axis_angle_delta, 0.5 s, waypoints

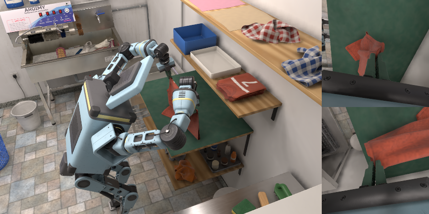R 532 -184 1125, 22 4 -98, -2 100 4, 4. L 527 199 1123, 22 0 -98, 98 0 22, 4. Base. Camera 45 -1214 2092, 21 74 -64, 95 -32 -5

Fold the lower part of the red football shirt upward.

right position: 4.0 0.2 -4.0; rotation: 0.11 -0.99 0.00 3.5; gripper: 0.6
left position: 4.1 0.2 -4.0; rotation: -0.11 -0.99 0.01 3.6; gripper: 0.6
base: 0.0 0.0 0.0
